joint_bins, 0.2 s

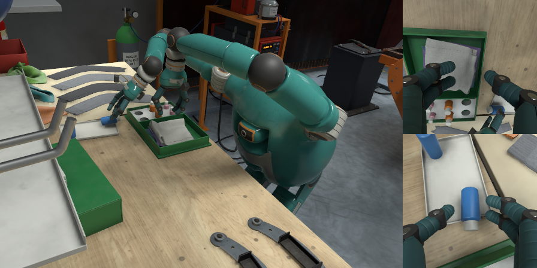R joints 103 104 -67 132 -114 79 -5, 512 -374 57, 58 -27 -77, -42 -91 0, 43, tips 0 -30 145, 12 30 146, -12 29 146. L joints 153 29 -88 81 -57 85 76, 427 -126 154, 8 -7 -99, 99 -12 9, 39, tips 0 29 145, 12 -28 146, -12 -28 146. Torso joints 375. Base. Camera 978 697 654, -56 -66 -51, -79 61 7

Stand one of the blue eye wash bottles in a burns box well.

126 128 127 128 125 126 130 76 128 128 128 128 128 128 128 128 128 128 128 128 128 128 128 128 80 128 128 128 128 128 128 128 128 128 128 128 128 128
